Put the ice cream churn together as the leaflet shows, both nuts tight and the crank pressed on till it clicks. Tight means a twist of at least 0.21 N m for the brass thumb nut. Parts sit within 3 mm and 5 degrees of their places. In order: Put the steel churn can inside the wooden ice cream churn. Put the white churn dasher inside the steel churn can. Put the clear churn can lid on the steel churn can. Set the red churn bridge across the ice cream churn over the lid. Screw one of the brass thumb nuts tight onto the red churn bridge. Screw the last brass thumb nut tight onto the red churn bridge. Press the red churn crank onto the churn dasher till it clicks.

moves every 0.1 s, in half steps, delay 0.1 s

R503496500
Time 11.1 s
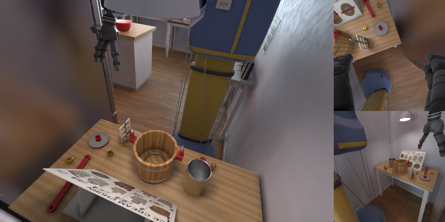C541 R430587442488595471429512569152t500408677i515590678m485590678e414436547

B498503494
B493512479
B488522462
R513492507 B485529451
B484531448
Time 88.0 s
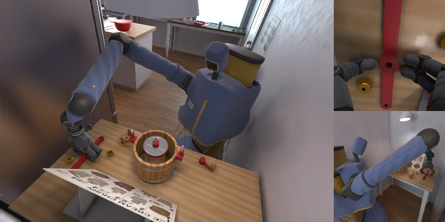C541 R411682365500600500594500466047t500464658i515535660m485534660e444571470

Ri500495500m500495500
Rt500505500i500495500m500495500
Rt500505500i500495500m500495500
Ri500495500m500495500
Rt500498500i500495500m500495500
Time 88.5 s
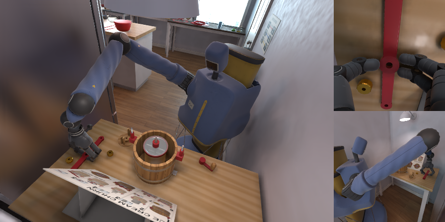C541 R411682365500600500594500466032t500471658i515526660m485526660e444571470

Ri500495500m500501500
Rt500503499i500497499m500497499
Rt500514495i500492496m500491496
Rt500518492i500489494m500486494
hold
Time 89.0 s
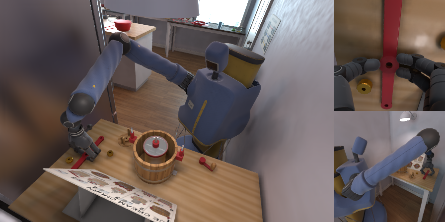C541 R411682365500600500594500466029t500472658i515523660m485524660e444571470

Rt500517493i500486494m500485494
Rt500516493
Ri500486493
Rm500484493
hold
R503492500
R503478500
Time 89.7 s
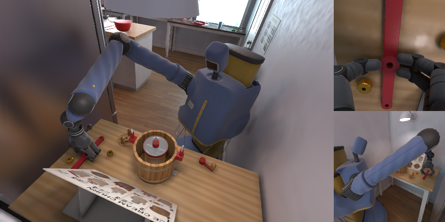C541 R411682365500600500594500466028t500473658i515523661m485524661e444571470

R503460500497496503500t500517492i500485492m500483492
R503446500491490508500t500519491i500483491m500482490
R503436503487484512500t500521489i500481490m500480489
R504426504482478513500t500522488i500480489m500479488
R507418502481476514500e507462568
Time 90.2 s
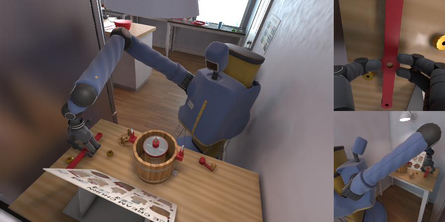C541 R411670365494599492597504475028t500473658i515523661m485524661e445563481

R507414502482474516500t500522489e512460564
R508412500485474516500e514462560
R510408502486474518500e518464556
R516406499488472516500e522464552
R523402498489470518500e527462545
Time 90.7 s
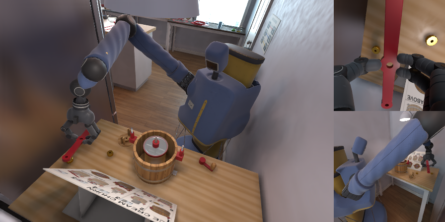C541 R412646365483595474598517498028t500473658i515523661m485524661e451551498

R536402498492470518500e532460539
R550406499496470517500e537458529
R564414494499470517500e540458521
R578430492502470514500e543462512
R590446490505472512500e545464503
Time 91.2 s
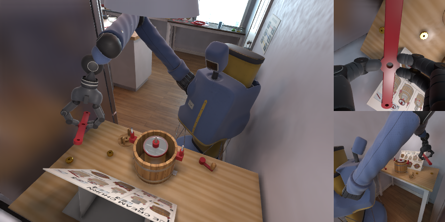C541 R425622364477590463591534525028t500473658i515523661m485524661e463539506

R598458490508472512500
R603466489509470510500
R605476489512470508500
R603484489517470507500e550470469
R604488488520470504500e555470462
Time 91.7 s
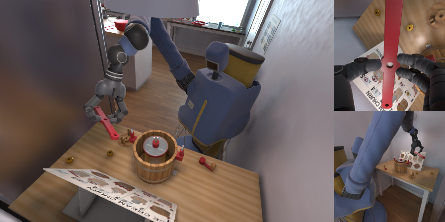C541 R452613361478591465576539552028t500473658i515523661m485525661e477529502

R601492487521470500500e551476458
R594494488521472497500e548482455
R591498488520472495500e547486450
R589500488522474494500
R586502488523474493500
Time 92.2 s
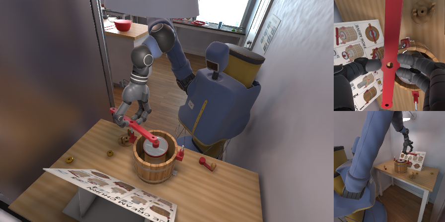C541 R479613358486597478558526578028t500473658i515523661m485525661e492523489

R583508488523474490500
R574516487523476490500
R561526491522478489500
R542532492519482488500
R519534497513488491500
